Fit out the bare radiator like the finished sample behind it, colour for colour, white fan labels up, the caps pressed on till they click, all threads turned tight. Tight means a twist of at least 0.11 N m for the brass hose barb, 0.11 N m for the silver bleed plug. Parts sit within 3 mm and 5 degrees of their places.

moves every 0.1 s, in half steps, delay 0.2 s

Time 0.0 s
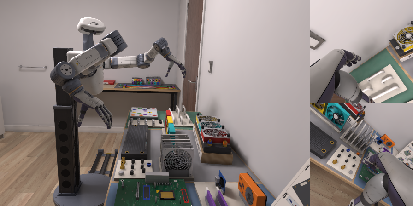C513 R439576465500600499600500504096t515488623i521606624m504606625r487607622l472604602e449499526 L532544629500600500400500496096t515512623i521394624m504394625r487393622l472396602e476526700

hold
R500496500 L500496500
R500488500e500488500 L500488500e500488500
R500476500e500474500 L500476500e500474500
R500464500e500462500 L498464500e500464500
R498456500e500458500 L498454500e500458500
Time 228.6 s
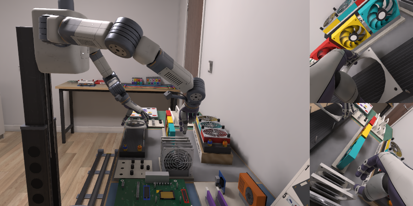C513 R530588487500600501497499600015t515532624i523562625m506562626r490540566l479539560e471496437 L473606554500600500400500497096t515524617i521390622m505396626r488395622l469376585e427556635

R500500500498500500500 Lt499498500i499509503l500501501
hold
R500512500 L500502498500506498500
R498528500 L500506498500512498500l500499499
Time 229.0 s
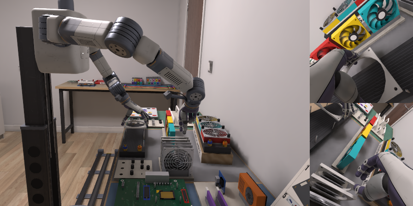C513 R530588487500600500497500600015t515532624i523562625m506562626r490540566l479539560e472496437 L473606554500600500400500497096t516524616i521390622m505396626r488395622l470377586e427556635

R498538502 L498512500500512498500
R500538502 L500516500500510498500
R500526500 L500518500
L500516500
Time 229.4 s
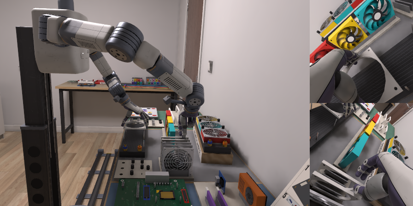C513 R530595488500600500497500600015t515532624i523562625m506562626r490540566l479539560e472501439 L473608554502600500400502506096t516524616i521390622m505396626r488395622l469376585e426555637

R500502500 L498516500
L500520500l500501501e500500500
L500530500e500502498
L502540500e496504494
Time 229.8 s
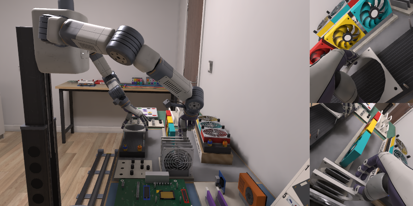C513 R529596488500600500497500600015t515532624i523562625m506562626r490540566l479539560e472502439 L473612554502600500400502506096t516524616i521390622m505396626r488395622l470376585e426555636

L500540500i500510504l500499499e494508494
L500532500e494506494
L500522500
hold
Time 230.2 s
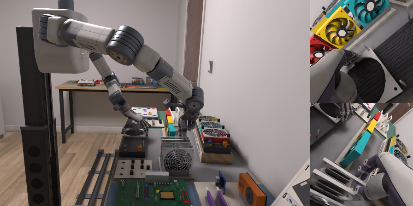C513 R529596488500600500497500600015t515532624i523562625m506562626r490540566l479539560e472502439 L474619554502600500400503506096t516524616i521389622m504395625r488395622l469376585e425556635

hold
hold
Lm500508501l500501501
hold
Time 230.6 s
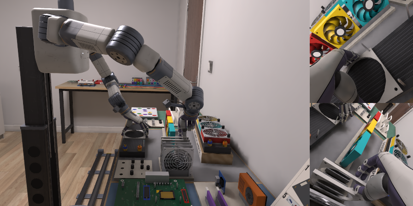C513 R529596488500600500497500600015t515532624i523562625m506562626r490540566l479539560e472502439 L474621554503600500400503506096t516524616i521389622m504394625r488395622l470377586e424557635

hold
R502498500 Ll500499499
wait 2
R500500500
hold
Rt500504500i500495500m500494500 Lt498498501i500507503m500505501r500501500
Lt500499500i500502500m500501500
Rt500504500i500495500m500494499 Lt499502499i500499499m500499500r500498499l500499498
